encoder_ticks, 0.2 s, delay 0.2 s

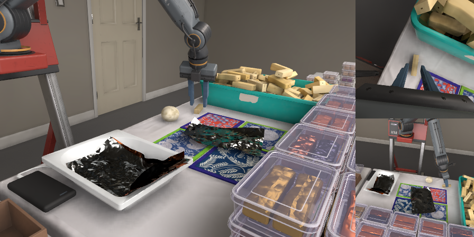R joints -36 44 97 33 37 -95, 524 454 40, -10 33 -94, 96 27 -1, 41. Torso joints 591. Camera 1018 -476 352, -50 79 -34, 84 55 4
1636,2543,3155,2420,2470,967,41,591

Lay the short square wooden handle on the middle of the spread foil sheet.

1627,2573,3144,2437,2449,955,41,591
